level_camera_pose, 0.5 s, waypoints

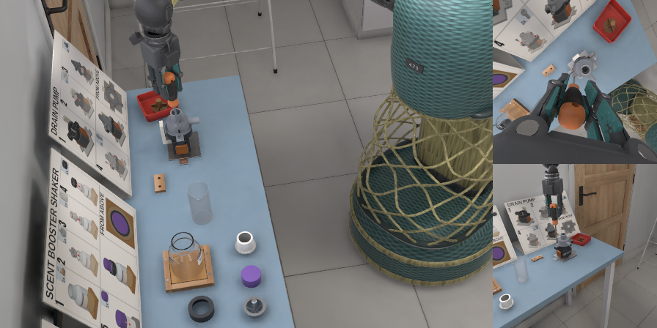R -271 1178 1390, -1 100 2, 73 -1 68, 31. Camera 1433, -4 73 68, 100 6 0
R432794598499600502573499568031

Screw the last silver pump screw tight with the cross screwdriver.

R432795594498600499477500597000
